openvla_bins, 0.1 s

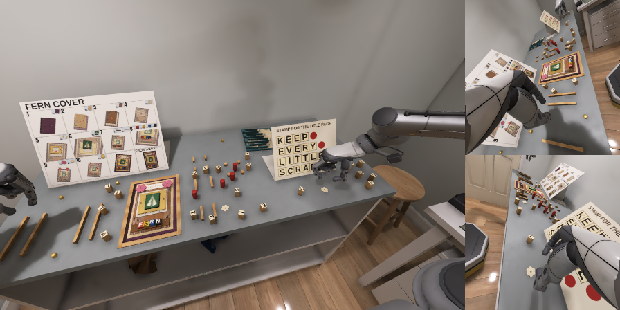R 326 82 642, -7 82 56, -95 -22 21, 19, tips 16 26 122, 17 75 124, 7 47 80, -10 43 71. L -511 121 447, 0 75 66, -73 45 -51, 11, tips 15 -31 134, 17 -69 136, 7 -47 80, -11 -44 71. Base. Head -13 41. Camera 540, 0 -75 -66

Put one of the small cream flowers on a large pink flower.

129 131 131 128 128 128 46 128 128 128 128 128 128 128 128 128 128 128 128 128 128 128 128 128 128 27 128 128 128 128 128 128 128 128 128 128 128 128 128 128 128 128 128
